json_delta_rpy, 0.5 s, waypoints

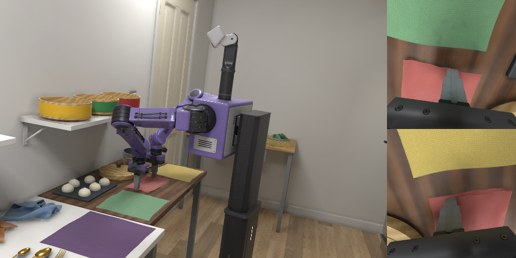R 455 -108 815, 0 0 -100, -99 -17 1, 0. L 420 103 814, 0 0 -100, 99 17 0, 0. Base. Camera -567 1549 1457, 43 -88 -18, -88 -45 11

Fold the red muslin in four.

{"right": {"position": {"x": 7.7, "y": 1.1, "z": -0.1}}, "left": {"position": {"x": 7.7, "y": 1.1, "z": -0.1}}}
